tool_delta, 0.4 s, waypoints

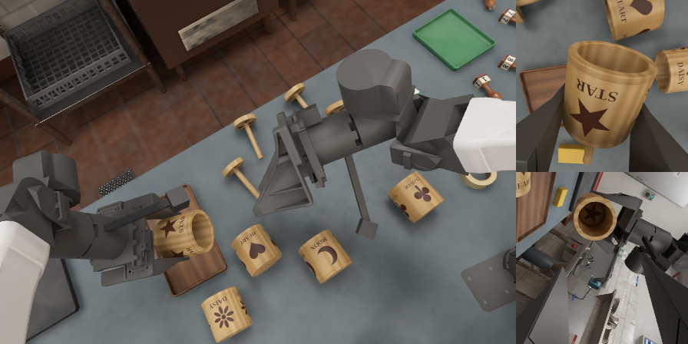R -53 459 151, -94 21 -25, 1 -76 -65, 75. L -191 513 113, 30 95 11, 15 7 -99, 64. Camera 643, -12 92 38, 99 13 0

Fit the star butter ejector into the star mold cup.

R500500491500500500499 L486491510494493531490
